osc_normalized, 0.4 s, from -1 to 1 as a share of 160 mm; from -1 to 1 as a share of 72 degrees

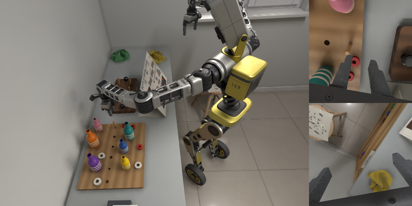R 499 -237 362, 0 0 -100, 0 100 0, 110. L 437 558 144, 0 0 -100, 61 -79 1, 30. Base. Camera -324 839 1003, 53 -44 -73, -68 -73 -5

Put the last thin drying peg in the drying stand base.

[-0.004, -0.008, 0.002, 0.000, 0.000, 0.000, -1.00, 0.004, -0.008, 0.004, 0.000, 0.000, 0.000, 0.45, 0.000, 0.000, 0.032]
